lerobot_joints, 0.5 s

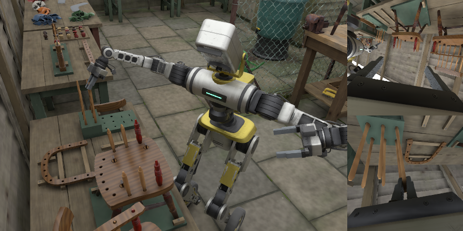R joints 120 127 -93 95 89 -75 -23, 248 -668 326, 63 -13 -76, 20 98 0, 9. L joints 130 122 -94 122 148 -84 -48, 254 328 474, 38 -86 -34, 91 41 0, 110. Torso joints 313. Base. Camera 1049 451 1089, -67 -47 -58, -59 81 3
{"right_j1.pos": 119.8, "right_j2.pos": 127.5, "right_j3.pos": -93.1, "right_j4.pos": 95.1, "right_j5.pos": 88.7, "right_j6.pos": -74.7, "right_j7.pos": -23.0, "right_grip.pos": 8, "left_j1.pos": 129.6, "left_j2.pos": 122.2, "left_j3.pos": -93.8, "left_j4.pos": 121.8, "left_j5.pos": 147.6, "left_j6.pos": -84.2, "left_j7.pos": -47.9, "left_grip.pos": 100, "t1.pos": 313.0, "forward.pos": 0.0, "left.pos": 0.0, "turn_left.pos": 0.0}

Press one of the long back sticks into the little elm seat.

{"right_j1.pos": 115.6, "right_j2.pos": 114.7, "right_j3.pos": -75.0, "right_j4.pos": 97.5, "right_j5.pos": 89.1, "right_j6.pos": -90.1, "right_j7.pos": -7.8, "right_grip.pos": 0, "left_j1.pos": 129.6, "left_j2.pos": 122.1, "left_j3.pos": -93.7, "left_j4.pos": 121.8, "left_j5.pos": 147.7, "left_j6.pos": -84.2, "left_j7.pos": -47.8, "left_grip.pos": 100, "t1.pos": 311.9, "forward.pos": 0.0, "left.pos": 0.0, "turn_left.pos": 0.0}
